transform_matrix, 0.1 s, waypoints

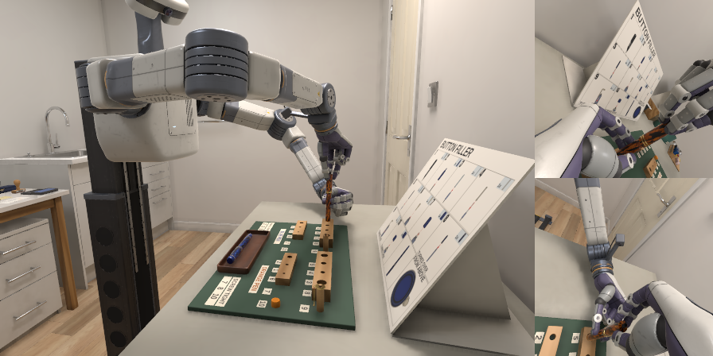R 546 28 968, -2 -3 -100, 42 90 -4, 9, tips 15 35 125, 24 58 125, 6 59 125, -10 43 56, -22 42 51. L 549 33 887, -39 -92 1, -92 39 8, 8, tips 15 -34 125, 24 -57 126, 7 -58 125, -10 -43 56, -22 -41 51. Base. Camera 570 -825 1121, -22 96 -18, 97 22 -3
right matrix: -0.905 0.425 -0.019 0.546 0.425 0.905 -0.032 0.028 0.003 -0.037 -0.999 0.968; gripper: 0.009; thumb: 0.015 0.035 0.125; index: 0.024 0.058 0.125; middle: 0.006 0.059 0.125; ring: -0.010 0.043 0.056; little: -0.022 0.042 0.051
left matrix: 0.078 -0.919 -0.386 0.549 -0.021 0.386 -0.922 0.033 0.997 0.080 0.011 0.887; gripper: 0.008; thumb: 0.015 -0.034 0.125; index: 0.024 -0.057 0.126; middle: 0.007 -0.058 0.125; ring: -0.010 -0.043 0.056; little: -0.022 -0.041 0.051
base: 0.000 0.000 0.000

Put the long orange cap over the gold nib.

right matrix: -0.837 0.546 -0.021 0.547 0.547 0.836 -0.038 0.028 -0.003 -0.043 -0.999 0.968; gripper: 0.000; thumb: 0.016 0.046 0.122; index: 0.023 0.054 0.124; middle: 0.006 0.055 0.123; little: -0.021 0.041 0.052
left matrix: 0.070 -0.920 -0.386 0.549 -0.015 0.386 -0.922 0.034 0.997 0.071 0.013 0.889; gripper: 0.000; thumb: 0.018 -0.058 0.115; index: 0.021 -0.044 0.121; middle: 0.006 -0.047 0.120; little: -0.021 -0.041 0.051
